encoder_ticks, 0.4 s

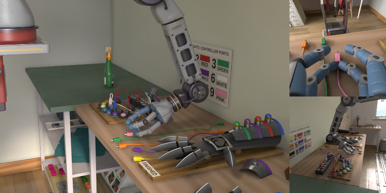R joints 12 91 68 -2 82 -91, 511 -87 25, -86 14 -49, 16 99 0, 26, tips 18 -21 146, 18 21 147, -18 8 144, -18 -8 144. Torso joints 599. Base. Camera 81 -1144 451, 39 88 -26, 92 -40 1
2182,3078,2824,2022,2980,1014,26,18,-21,146,18,21,147,-18,8,144,-18,-8,144,599,0,0,2048

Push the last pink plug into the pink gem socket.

2152,2947,2977,2003,2898,1003,26,18,-21,146,18,21,147,-20,-1,140,-18,2,139,599,0,0,2048
